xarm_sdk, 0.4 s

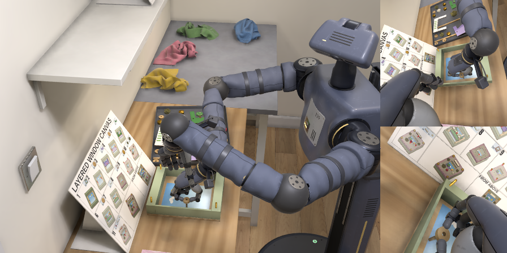R 546 35 48, 0 0 -100, 96 -27 0, 9, tips 17 29 106, 18 62 108, 6 44 67, -10 41 59, -21 40 54. L 561 187 311, -17 20 -97, -19 95 23, 96, tips 15 12 123, 21 -106 124, 4 -106 125, -13 -107 122, -28 -104 102. Base. Camera 653 1139 1165, -9 -81 -59, -99 13 -2
right.set_servo_cartesian([545.8, 35.2, 48.1, 179.8, -0.3, 74.2])
right.set_gripper_position(80)
right.move_thumb(17.5, 28.9, 106.4)
right.move_index(18.2, 62.1, 108.3)
right.move_middle(6.3, 43.9, 66.8)
right.move_ring(-9.6, 41.0, 59.3)
right.move_little(-21.5, 40.4, 54.0)
left.set_servo_cartesian([561.3, 187.0, 311.2, 166.5, -7.1, -167.1])
left.set_gripper_position(850)
left.move_thumb(15.0, 12.0, 123.1)
left.move_index(21.1, -105.6, 124.2)
left.move_middle(4.0, -106.2, 125.3)
left.move_ring(-12.6, -106.9, 121.5)
left.move_little(-28.2, -104.4, 102.2)
base.move(0.0, 0.0, 0.0)

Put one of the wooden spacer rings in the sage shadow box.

right.set_servo_cartesian([545.4, 35.3, 42.4, 179.8, -0.3, 74.2])
right.set_gripper_position(51)
right.move_thumb(17.4, 30.1, 105.4)
right.move_index(18.9, 58.0, 106.7)
right.move_middle(6.3, 43.9, 66.7)
right.move_ring(-9.7, 41.1, 58.9)
right.move_little(-21.2, 40.5, 54.2)
left.set_servo_cartesian([561.2, 186.9, 311.3, 166.5, -7.0, -167.0])
